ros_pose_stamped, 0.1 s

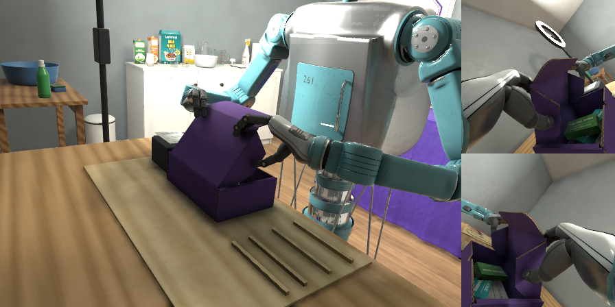R 458 -97 159, 32 76 -56, 33 47 82, 61, tips 14 9 124, 21 85 125, 4 84 125. L 455 103 158, 34 -75 -56, -35 46 -82, 61, tips 15 -9 124, 21 -85 125, 4 -85 125. Base. Camera 879 631 383, -55 -77 -34, -83 56 8
right_pose: {position: {x: 0.4584, y: -0.0970, z: 0.1585}, orientation: {x: 0.227, y: 0.855, z: 0.463, w: 0.062}}
right_gripper: {position: 0.0609}
right_thumb: {thumb_x: 0.0144, thumb_y: 0.0088, thumb_z: 0.1242}
right_index: {index_x: 0.0211, index_y: 0.0849, index_z: 0.1251}
right_middle: {middle_x: 0.0043, middle_y: 0.0845, middle_z: 0.1251}
left_pose: {position: {x: 0.4547, y: 0.1032, z: 0.1579}, orientation: {x: -0.243, y: 0.850, z: -0.462, w: 0.069}}
left_gripper: {position: 0.0613}
left_thumb: {thumb_x: 0.0145, thumb_y: -0.0087, thumb_z: 0.1242}
left_index: {index_x: 0.0212, index_y: -0.0851, index_z: 0.1252}
left_middle: {middle_x: 0.0042, middle_y: -0.0849, middle_z: 0.1248}
base: {forward: 0.0000, left: 0.0000, turn_left: 0.000}

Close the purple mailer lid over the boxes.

right_pose: {position: {x: 0.4468, y: -0.0962, z: 0.1444}, orientation: {x: 0.193, y: 0.847, z: 0.480, w: 0.125}}
right_gripper: {position: 0.0608}
right_thumb: {thumb_x: 0.0166, thumb_y: 0.0089, thumb_z: 0.1243}
right_index: {index_x: 0.0213, index_y: 0.0847, index_z: 0.1249}
right_middle: {middle_x: 0.0044, middle_y: 0.0846, middle_z: 0.1251}
left_pose: {position: {x: 0.4434, y: 0.1024, z: 0.1443}, orientation: {x: -0.205, y: 0.845, z: -0.477, w: 0.132}}
left_gripper: {position: 0.0611}
left_thumb: {thumb_x: 0.0162, thumb_y: -0.0088, thumb_z: 0.1243}
left_index: {index_x: 0.0218, index_y: -0.0842, index_z: 0.1252}
left_middle: {middle_x: 0.0042, middle_y: -0.0852, middle_z: 0.1256}
